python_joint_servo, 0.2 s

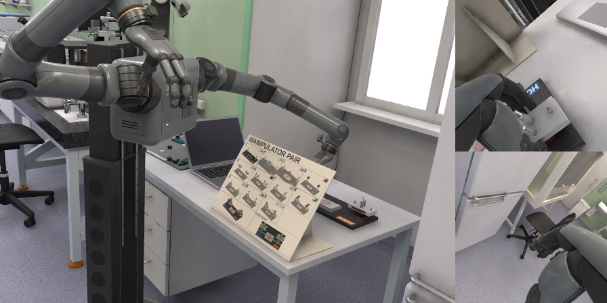R joints 110 142 -75 112 -73 89 -172, 336 -448 532, 0 1 -100, 98 -19 0, 96, tips 17 -13 122, 29 106 123, 6 107 125, -18 107 121. L joints 48 68 -68 54 124 -90 -132, 471 492 53, 1 0 -100, 49 87 1, 46, tips 16 -19 123, 27 -81 125, 6 -81 125, -14 -43 56. Torso joints 679. Base. Camera 807 -1228 715, -36 88 -31, 91 40 7
right.servo_j([1.913, 2.474, -1.311, 1.959, -1.283, 1.548, -3.010])
right.gripper.move(0.096)
right.move_thumb(0.017, -0.013, 0.122)
right.move_index(0.029, 0.106, 0.123)
right.move_middle(0.006, 0.107, 0.125)
right.move_ring(-0.018, 0.107, 0.121)
left.servo_j([0.840, 1.192, -1.187, 0.947, 2.161, -1.567, -2.311])
left.gripper.move(0.046)
left.move_thumb(0.016, -0.019, 0.123)
left.move_index(0.027, -0.081, 0.125)
left.move_middle(0.006, -0.081, 0.125)
left.move_ring(-0.014, -0.043, 0.056)
torso.move(0.679)
base.move(0.000, 0.000, 0.000)

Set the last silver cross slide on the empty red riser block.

right.move_index(0.029, 0.106, 0.124)
left.gripper.move(0.051)
left.move_thumb(0.016, -0.014, 0.124)
left.move_index(0.027, -0.083, 0.125)
left.move_middle(0.006, -0.082, 0.125)
left.move_ring(-0.014, -0.042, 0.059)
base.move(0.000, 0.000, 0.001)
